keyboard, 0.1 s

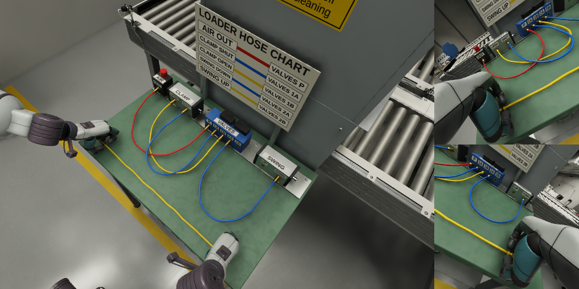R 61 887 112, 0 100 0, 67 0 74, 9, tips 24 37 133, 26 78 134, 8 54 93. L -386 887 500, 0 100 0, -64 0 -77, 8, tips 24 -38 133, 26 -78 134, 8 -54 93. Base. Camera 1746, 5 86 51, 100 -6 0

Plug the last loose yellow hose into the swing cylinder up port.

R> x6 thumb 0 2 0 index 0 -1 0 L> x5 thumb 0 -2 0 index 0 1 0
